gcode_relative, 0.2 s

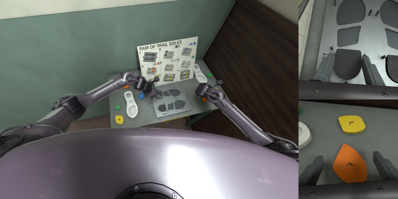R 495 -409 911, 34 -59 -73, -87 -49 0, 87. L 488 -54 905, 16 -60 -78, -96 -26 0, 47. Base. Camera 119 1 1533, 45 2 -89, 4 -100 0

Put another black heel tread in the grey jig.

T2 G91 G1 X0.0 Y0.0 Z-8.4 A0.0 B0.0 C-0.3 S44.2
